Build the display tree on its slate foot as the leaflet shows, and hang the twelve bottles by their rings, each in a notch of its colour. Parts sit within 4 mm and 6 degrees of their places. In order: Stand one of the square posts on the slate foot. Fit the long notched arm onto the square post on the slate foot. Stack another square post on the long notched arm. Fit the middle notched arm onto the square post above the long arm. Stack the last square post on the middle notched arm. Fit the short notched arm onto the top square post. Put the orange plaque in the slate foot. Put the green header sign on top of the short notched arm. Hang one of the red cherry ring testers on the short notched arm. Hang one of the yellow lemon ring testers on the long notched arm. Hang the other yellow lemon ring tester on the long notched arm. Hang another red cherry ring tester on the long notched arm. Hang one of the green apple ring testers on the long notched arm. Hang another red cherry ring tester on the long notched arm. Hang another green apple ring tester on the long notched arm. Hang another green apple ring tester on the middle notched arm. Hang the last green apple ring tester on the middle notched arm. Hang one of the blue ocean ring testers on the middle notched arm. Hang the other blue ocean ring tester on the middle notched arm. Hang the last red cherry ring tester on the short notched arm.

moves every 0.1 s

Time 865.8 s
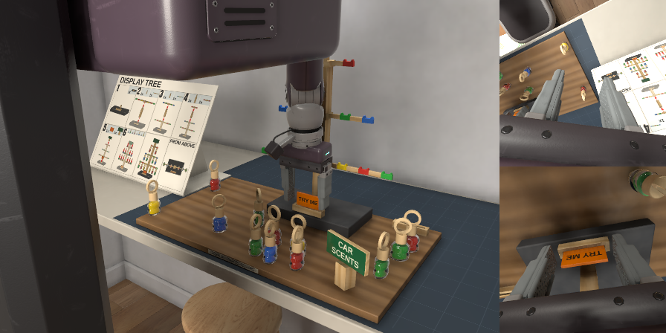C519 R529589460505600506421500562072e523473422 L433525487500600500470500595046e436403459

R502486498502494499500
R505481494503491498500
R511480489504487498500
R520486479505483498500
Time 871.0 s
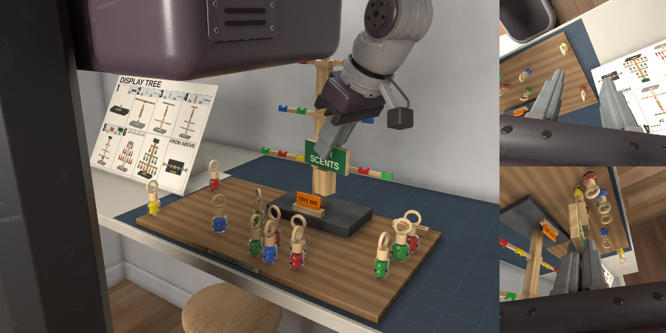C519 R530547418472588539420501440007e547431392 L433525487500600500470500595046e436403459

R489446527500493502500
R493448532500493502500
R497450536500492502500
R502452538500493502500
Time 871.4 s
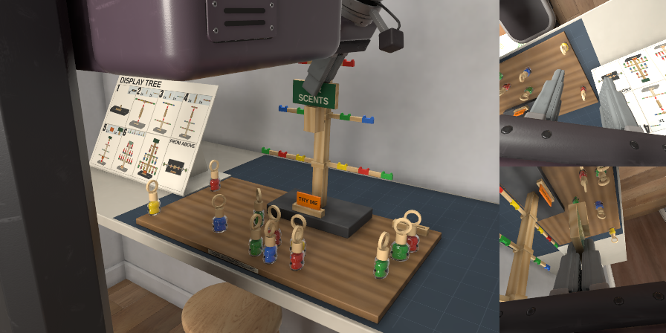C519 R527525432468588535426500432007e538411395 L433525487500600500470500595046e436403459

R505454540500493502500
R506455542500493501500
R506455543500493501500
R507455542500494501500
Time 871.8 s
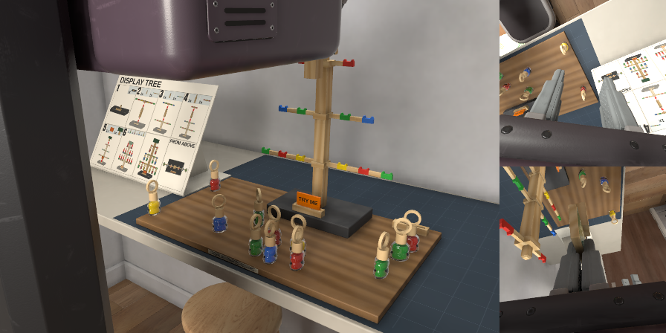C519 R529505450464587532433499426007e534400395 L433525487500600500470500595046e436403459

R508458540500494501500
R509467537500495500500
R512479534500496500500
R516494531
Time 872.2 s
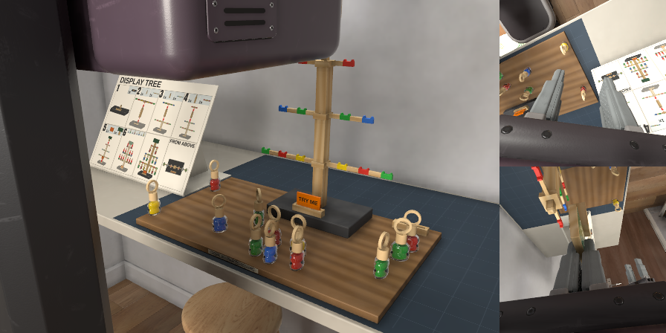C519 R533493465461588529439499421007e533399398 L433524487500600500470500595046e436403459

R518506527
R516510521
R512509514
R506505506501500500500
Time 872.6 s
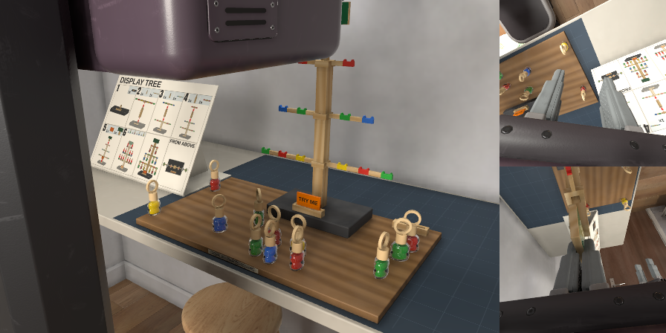C519 R538496473461587529439499421007e537406405 L433525487500600500470500595046e436403459

R503501501
hold
hold
R503503502e501499506 Le497499507
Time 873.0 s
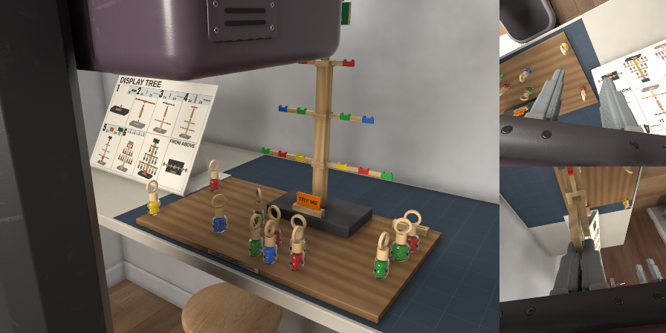C519 R538496472461587530439500421007e538406405 L433524486500600500470500595046e436403459

R503505504
R503508503
R503510501
R502511500501500501500
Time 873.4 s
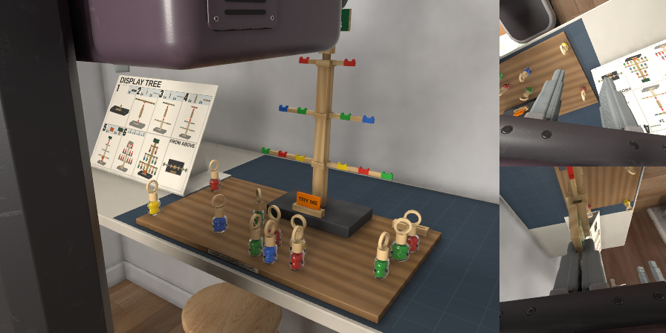C519 R539499474461587530439499421007e539407407 L433525487500600500470500595046e436403460

R502513499
R502512499
R502508500
R501507500
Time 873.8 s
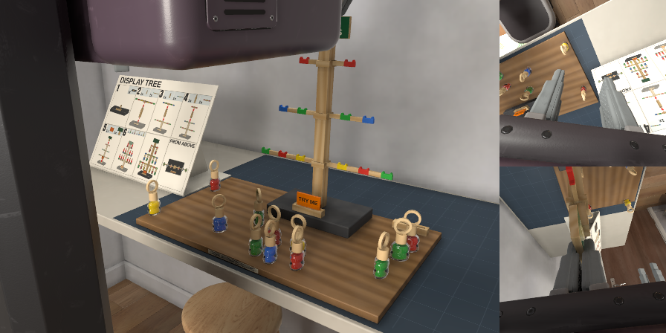C519 R539502473460586531439500421007e540409408 L433524486500600500470500595046e436403460

hold
hold
R501503501
R501498501
R501491501
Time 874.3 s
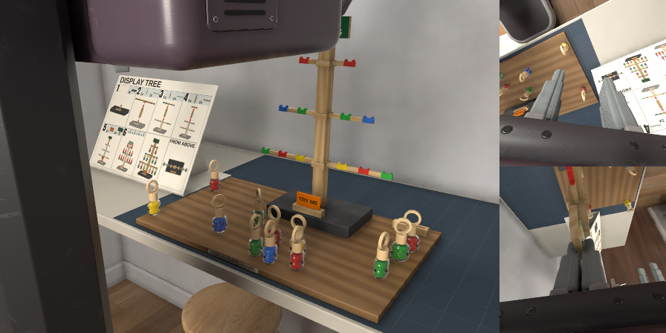C519 R539502473460587530439499421007e540409408 L433525487500600500470500595046e436403460

R502486500
R502486499
R502489499
R502493500
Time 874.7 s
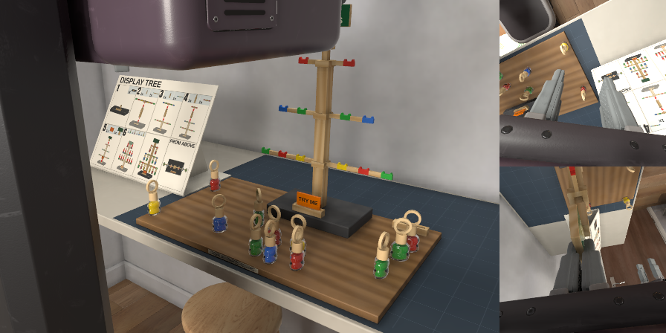C519 R539496473460587530439500421007e539406406 L433524486500600500470500595046e436403460

hold
hold
hold
R502501500
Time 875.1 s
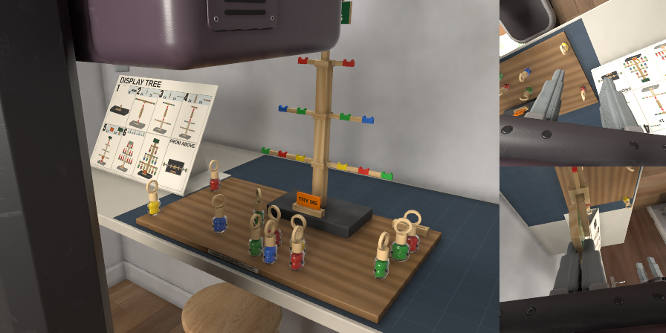C519 R539495473460587530439499421007e538406406 L433525487500600500470500595046e436403460

R502503501
R501505502
R501506502
R502506501
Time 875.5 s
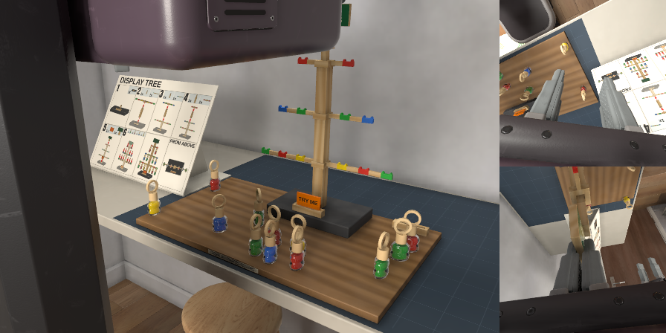C519 R539496474460587530439500421007e539406407 L433524486500600500470500595046e436403460

R502508501
R502501501
hold
hold
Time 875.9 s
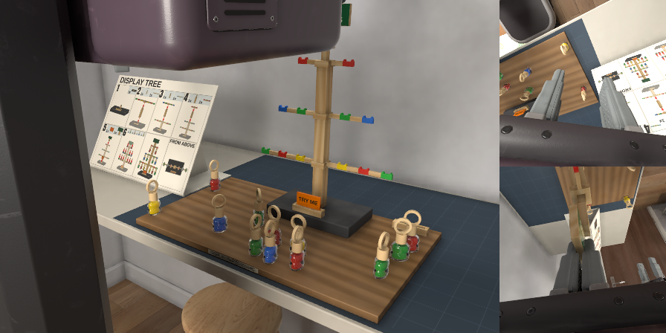C519 R539496474460587530439500421007e539407407 L433525486500600500470500595046e436403460

hold
hold
R502501499
hold
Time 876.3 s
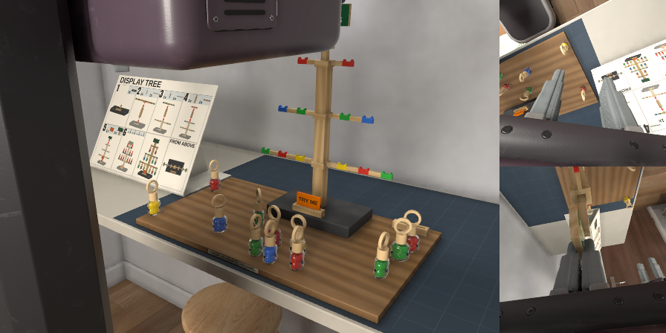C519 R539496474460587530439500421007e539406407 L433524487500600500470500595046e436403460

hold
R501501501501500500500
R501504501501500499500
R501506500
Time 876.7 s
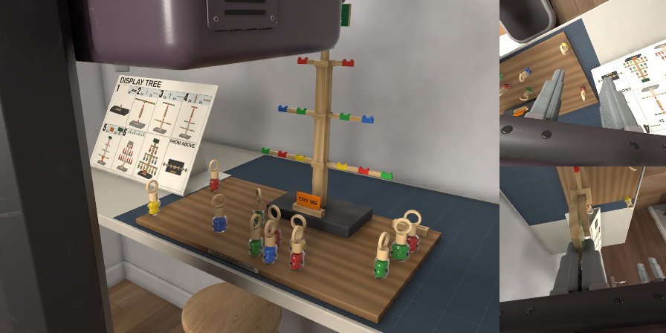C519 R539496474461587531439501421007e538406407 L433524487500600500470500595046e436403460

R502508500
R502511500
R502501501500500500500
hold
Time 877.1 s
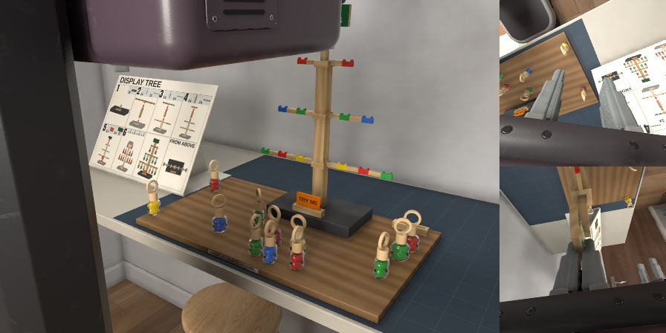C519 R539496474461587531439501421008e539406407 L433525486500600500470500595046e436403460

hold
hold
hold
hold
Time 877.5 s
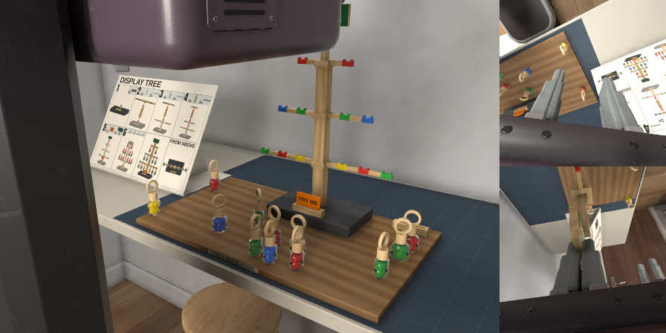C519 R538496474461587531439501421007e538406407 L433524487500600500470500595046e436403460

hold
hold
hold
R501503500500500499500
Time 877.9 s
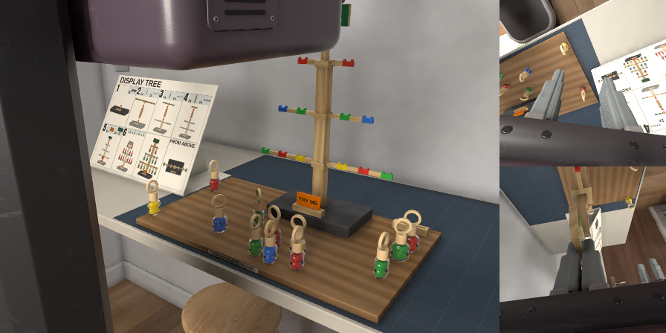C519 R539496474461587531439501421007e538406407 L433524487500600500470500595046e436403460

R502505499
R502507498499500500500
R502510499
R502501501500500500500
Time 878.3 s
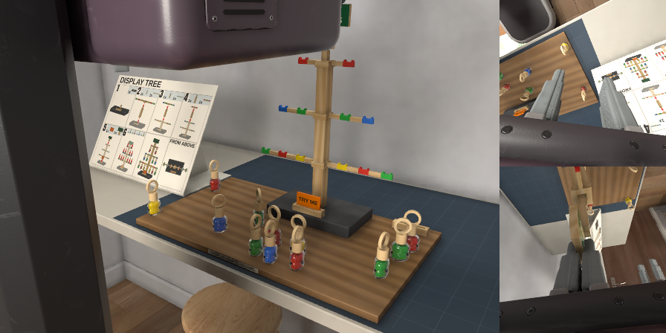C519 R539496474461587531439501421007e538406407 L433524486500600500470500595046e436403460

hold
hold
hold
hold
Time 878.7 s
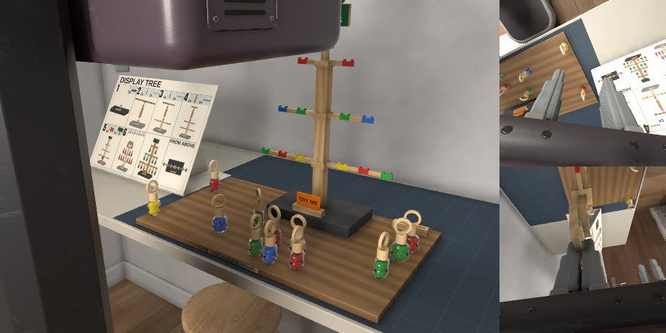C519 R539496474462587531439502421007e538406406 L433525487500600500470500595046e436403460

R502501499
hold
hold
R501502500499500500500
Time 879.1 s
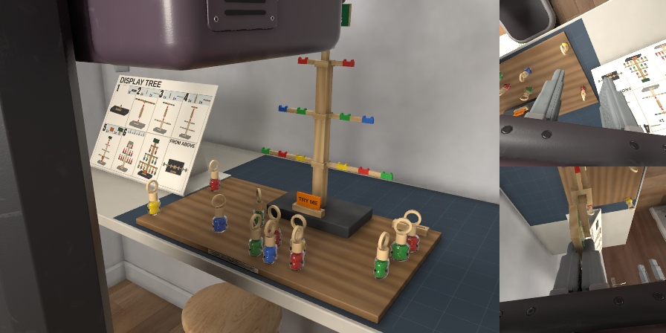C519 R539496474462587531439502421007e538406406 L433524486500600500470500595046e436403460

R501504500
R501506500498500500500
R502509500
R502511500
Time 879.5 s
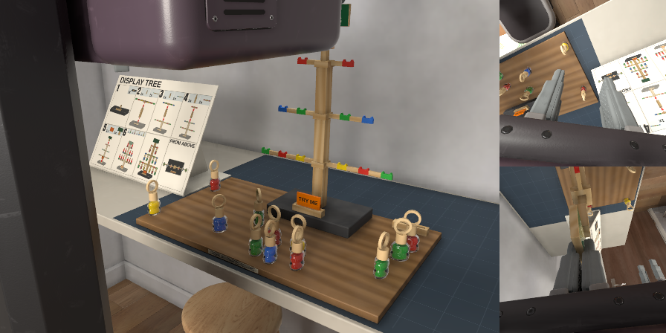C519 R538497474462587530439500421007e538406407 L433524486500600500470500595046e436403460

R502501500
hold
R501501502
hold
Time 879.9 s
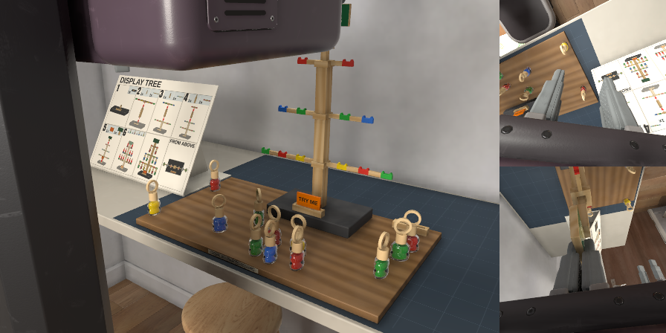C519 R539496474462588529439500421007e538406407 L433525487500600500470500595046e436403460

hold
hold
hold
hold
